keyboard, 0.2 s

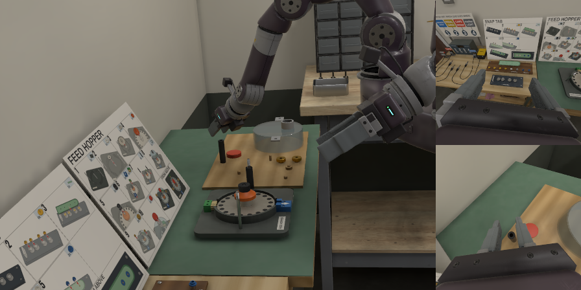R -54 564 1735, -45 63 63, 82 1 58, 32. L 142 340 906, -87 50 -1, 12 23 97, 94. Base. Camera 678, -3 33 94, 100 10 0

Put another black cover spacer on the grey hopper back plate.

R> d1 f14 l1
